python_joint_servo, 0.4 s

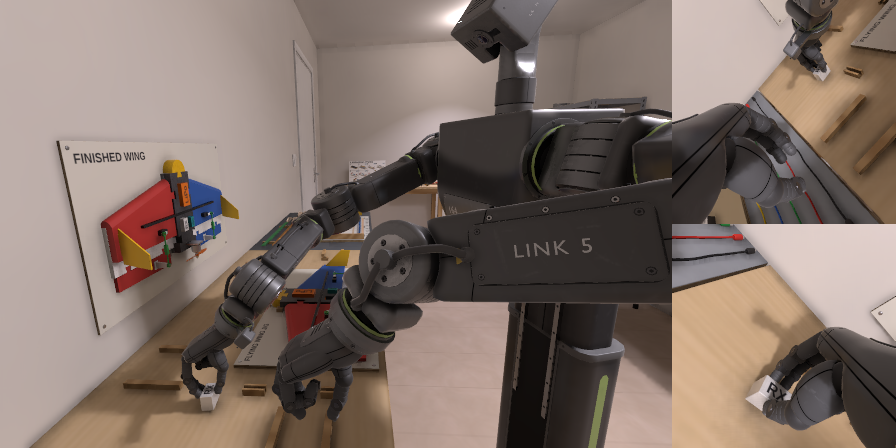R joints 69 -1 -92 55 36 -66 79, 628 52 35, 0 0 -100, 99 -15 0, 16, tips 13 23 105, 20 52 106, 6 52 106, -8 34 52, -18 33 47. L joints 105 76 -121 125 63 -42 35, 462 260 151, 0 0 -100, -90 43 0, 22, tips 13 -22 104, 20 -56 105, 6 -56 105, -8 -34 55, -18 -33 50. Torso joints 788. Base. Camera 489 564 426, -17 -96 -23, -98 18 -3
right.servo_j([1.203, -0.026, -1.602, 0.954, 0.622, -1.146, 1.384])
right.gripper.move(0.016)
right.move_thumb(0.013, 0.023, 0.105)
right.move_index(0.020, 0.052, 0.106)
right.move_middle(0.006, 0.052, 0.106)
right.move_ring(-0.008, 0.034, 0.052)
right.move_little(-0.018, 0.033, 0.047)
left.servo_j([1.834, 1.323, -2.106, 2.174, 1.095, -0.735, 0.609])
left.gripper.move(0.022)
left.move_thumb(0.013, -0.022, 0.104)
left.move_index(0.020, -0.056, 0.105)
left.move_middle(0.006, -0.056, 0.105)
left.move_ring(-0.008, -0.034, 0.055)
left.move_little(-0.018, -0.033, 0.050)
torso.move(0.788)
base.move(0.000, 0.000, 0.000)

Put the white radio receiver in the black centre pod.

right.servo_j([1.325, 0.070, -1.561, 1.185, 0.702, -1.294, 1.357])
right.gripper.move(0.002)
right.move_thumb(0.013, 0.031, 0.103)
right.move_index(0.019, 0.048, 0.105)
right.move_middle(0.006, 0.049, 0.105)
right.move_ring(-0.008, 0.035, 0.050)
right.move_little(-0.018, 0.034, 0.045)
left.servo_j([1.835, 1.324, -2.106, 2.175, 1.096, -0.736, 0.609])
left.move_index(0.020, -0.057, 0.105)
